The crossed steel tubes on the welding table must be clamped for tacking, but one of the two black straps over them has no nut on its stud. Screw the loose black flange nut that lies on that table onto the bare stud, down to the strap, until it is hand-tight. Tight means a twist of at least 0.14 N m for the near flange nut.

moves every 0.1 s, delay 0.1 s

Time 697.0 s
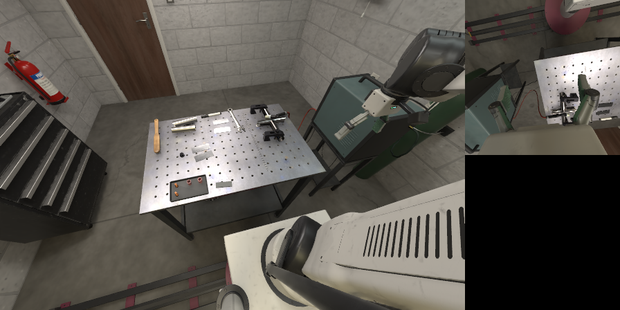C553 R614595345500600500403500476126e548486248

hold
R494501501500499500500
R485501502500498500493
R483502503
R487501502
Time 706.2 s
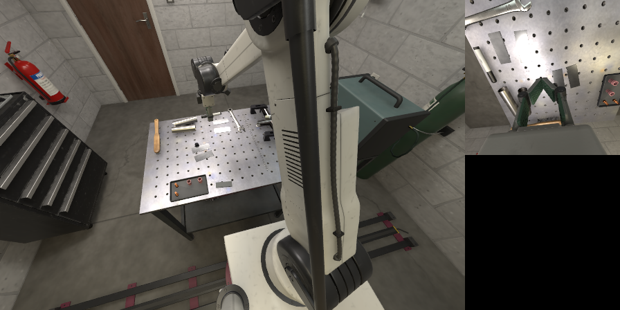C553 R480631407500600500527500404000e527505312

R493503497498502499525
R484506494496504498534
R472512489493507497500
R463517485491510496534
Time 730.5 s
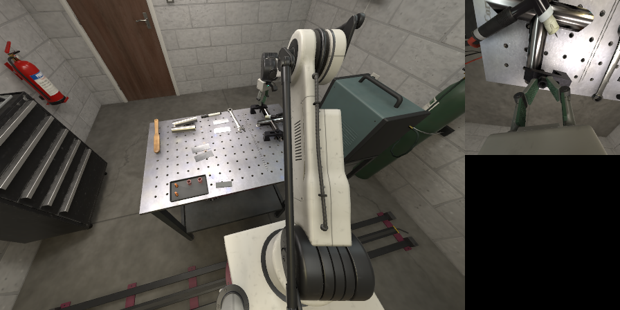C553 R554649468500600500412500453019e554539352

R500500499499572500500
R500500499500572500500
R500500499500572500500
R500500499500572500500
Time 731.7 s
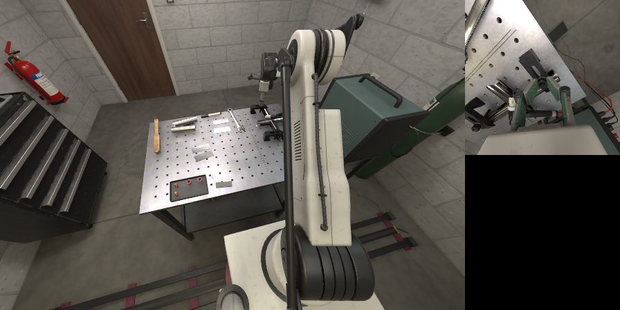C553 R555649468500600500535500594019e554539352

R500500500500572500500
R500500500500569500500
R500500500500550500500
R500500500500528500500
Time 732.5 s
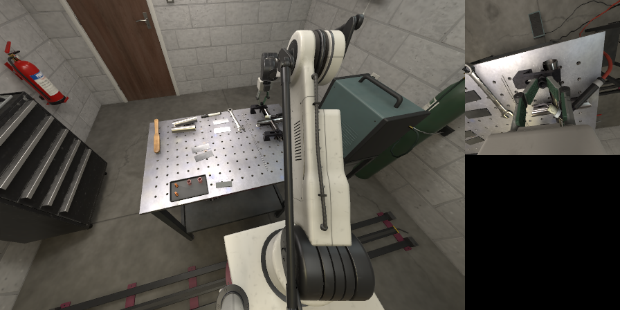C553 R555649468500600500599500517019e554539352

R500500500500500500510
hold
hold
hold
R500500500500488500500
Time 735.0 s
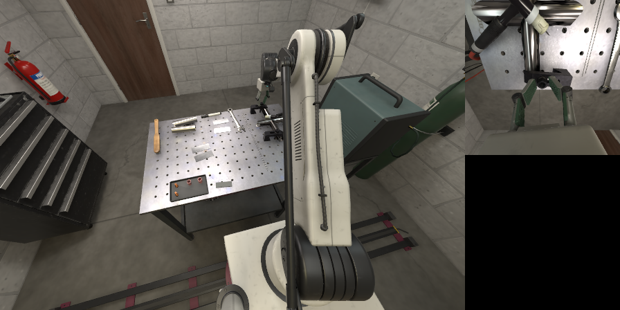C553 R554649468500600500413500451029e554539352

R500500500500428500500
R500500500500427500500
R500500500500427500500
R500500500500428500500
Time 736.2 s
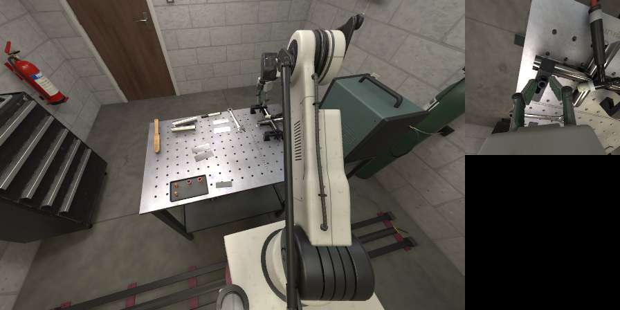C553 R554649468500600500564500423029e554539352

hold
hold
hold
R500500500500512500500
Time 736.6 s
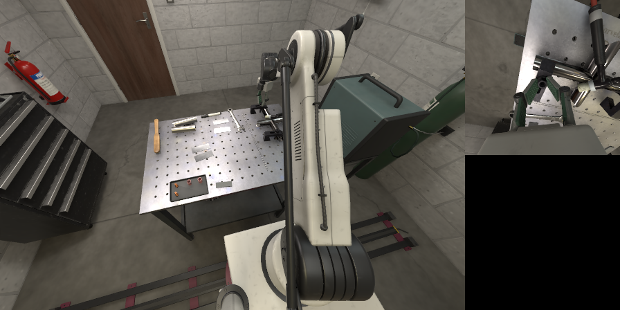C553 R554649468500600500564500423019e554539352

R500500500500534500500
R500500500500555500500
R500500500500567500500
R500500500500572500500
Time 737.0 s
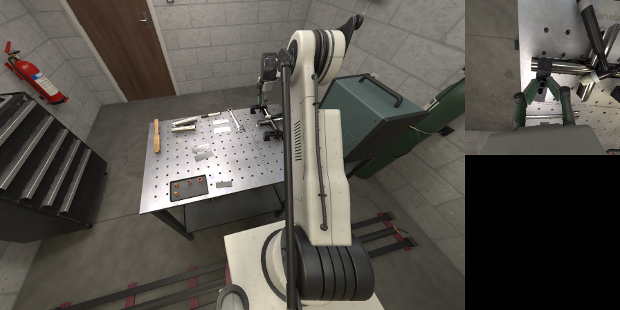C553 R554649468500600500539500408019e554539352

R500500500500573500500
R500500500500574500500
R500500499500573500500
R500500499500573500500
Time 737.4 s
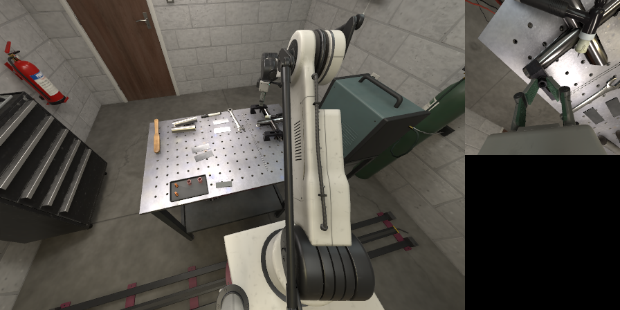C553 R554649468500600500461500408019e554539352

R500500499500573500500
R500500499500574500500
R500500499499574500500
R500500499499574500500
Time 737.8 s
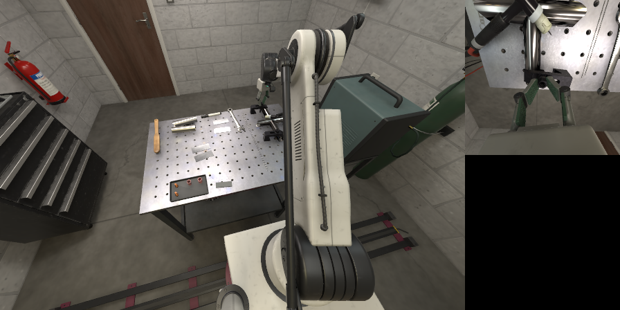C553 R554649468500600500406500465019e554539352

R500500499499574500500
R500500499500574500500
R500500499500573500500
R500500499500573500500
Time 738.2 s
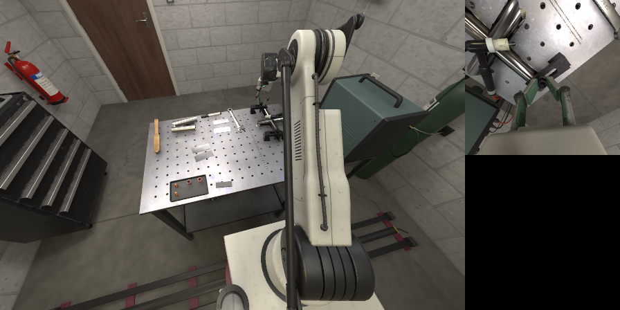C553 R555649468500600500411500546019e554539352

R500500499499573500500
R500500499500574500500
R500500499500574500500
R500500499500574500500
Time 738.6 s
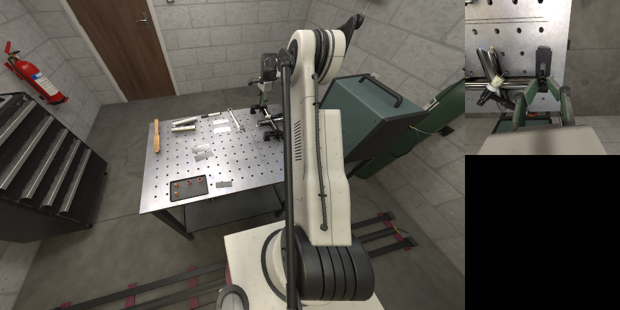C553 R555649468500600500472500596019e554539352

R500500500500574501500
R500500500500566500500
R500500500500554500500
R500500500500540500500
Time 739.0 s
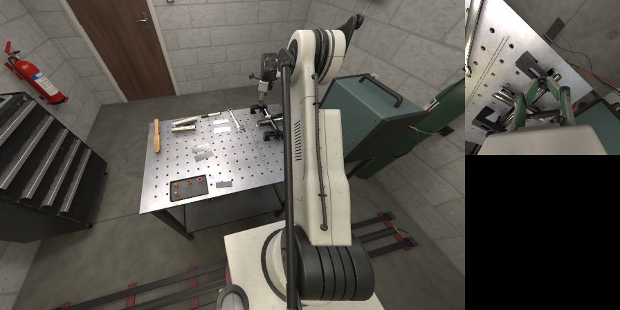C553 R555649468500600500551500586019e554539352

R500500500500531500500
R500500500500525500500
R500500500500522500500
R500500500500520500500
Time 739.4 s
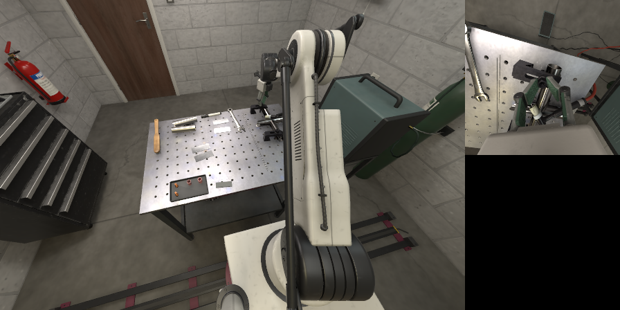C553 R555649468500600500580500560019e554539352

R500500500500519500500
R500500500500515500500
R500500500500510500500
hold
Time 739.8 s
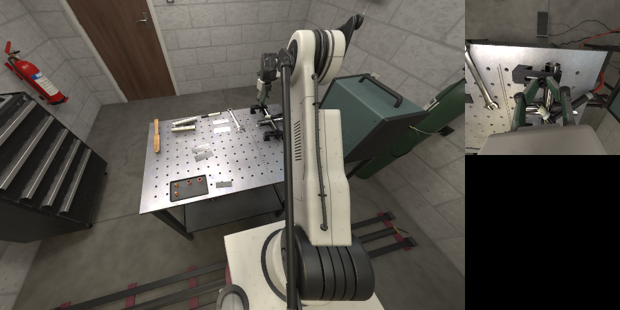C553 R555649468500600500590500543019e554539352

hold
hold
R500500500500502500513
hold
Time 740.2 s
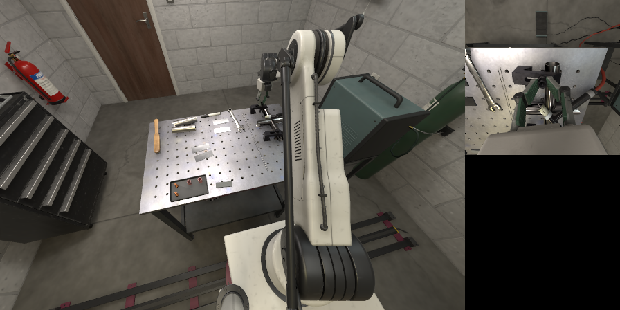C553 R555649468500600500592500540019e554539352

hold
hold
R500499500500500500504
R500493500
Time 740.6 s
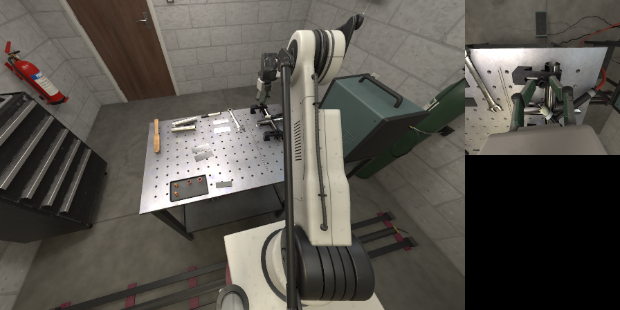C553 R555649468500600500592500539034e554539352

R500484500500500500509
R500473500
R500463500500500500513
R500454500
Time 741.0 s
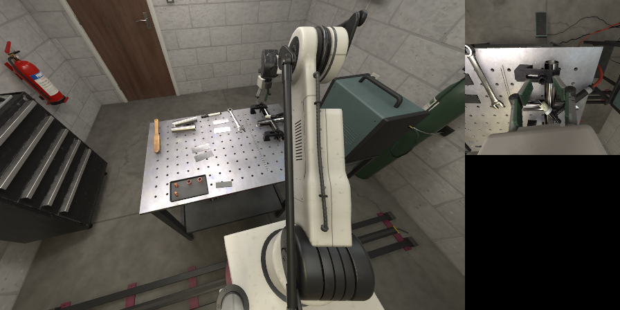C553 R555644468500600500592500539048e554538351

R500449499500500500508
R500449500
R500454500
R500464500
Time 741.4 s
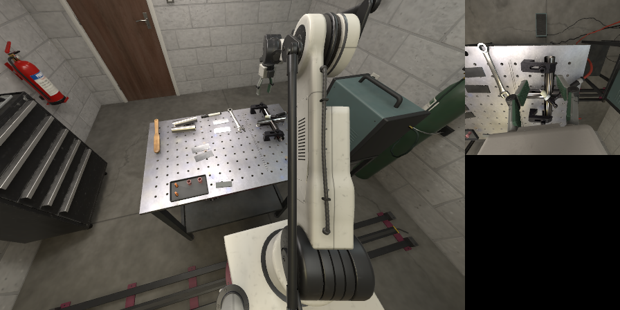C553 R555628468500600500592500539060e554532347

R500474500
R500485500
hold
R500498500
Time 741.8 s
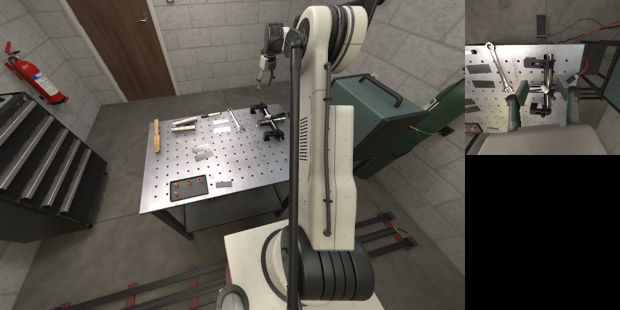C553 R555619468500600500592500539060e554529344

hold
hold
hold
hold
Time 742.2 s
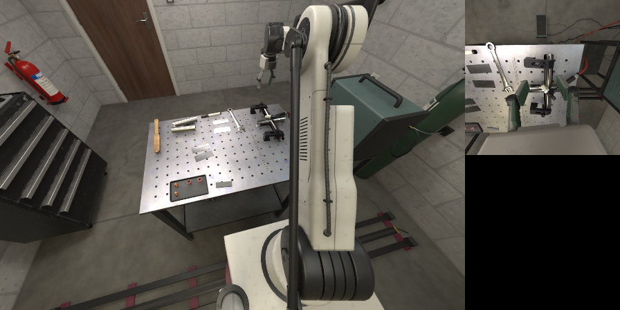C553 R555619468500600500592500539060e554528344

hold
hold
hold
hold
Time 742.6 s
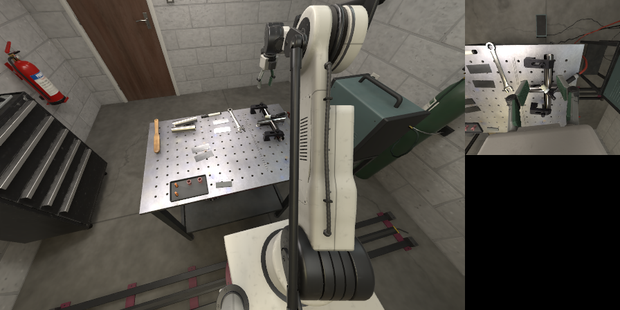C553 R555619468500600500592500539060e554528344

done
